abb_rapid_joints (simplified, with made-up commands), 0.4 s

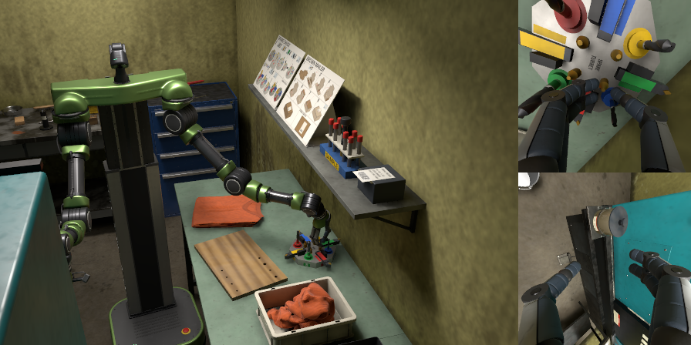R joints 10 42 73 0 -113 -5, 777 -341 251, 67 -7 -74, 74 -7 67, 70, tips 0 -44 146, 12 43 147, -12 43 147. L joints 46 40 50 -37 -73 -111, 492 726 77, 0 0 -100, -32 95 0, 16, tips 0 17 146, 12 -16 147, -12 -16 147. Torso joints 680. Base. Camera 2133 -184 1386, -83 31 -46, 36 93 -1
T_ROB_R: MoveAbsJ [10.5,42.3,73.3,-0.2,-113.0,-4.9], v10, fine, tool0;
T_ROB_R: g_MoveTo 69.7;
T_ROB_R: Set_thumb [0.0,-44.0,145.8];
T_ROB_R: Set_index [11.5,42.9,146.6];
T_ROB_R: Set_middle [-11.5,42.9,146.6];
T_ROB_L: MoveAbsJ [45.5,40.3,49.6,-36.7,-72.9,-110.7], v10, fine, tool0;
T_ROB_L: g_MoveTo 16.3;
T_ROB_L: Set_thumb [0.0,17.2,145.8];
T_ROB_L: Set_index [11.5,-16.1,146.6];
T_ROB_L: Set_middle [-11.5,-16.4,146.9];
Set_torso [680.4];
Set_base [0.0,0.0,0.0];

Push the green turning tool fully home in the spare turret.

T_ROB_R: MoveAbsJ [10.4,42.4,73.2,-0.2,-113.0,-4.9], v10, fine, tool0;
T_ROB_R: g_MoveTo 70.3;
T_ROB_R: Set_thumb [0.0,-45.0,145.8];
T_ROB_R: Set_index [11.5,43.5,146.7];
T_ROB_R: Set_middle [-11.5,43.5,146.7];
T_ROB_L: MoveAbsJ [45.3,36.3,66.5,-35.1,-83.6,-118.3], v200, fine, tool0;
T_ROB_L: g_MoveTo 16.1;
T_ROB_L: Set_thumb [0.0,17.8,145.6];
T_ROB_L: Set_index [11.5,-16.4,146.6];
T_ROB_L: Set_middle [-11.5,-16.9,146.5];
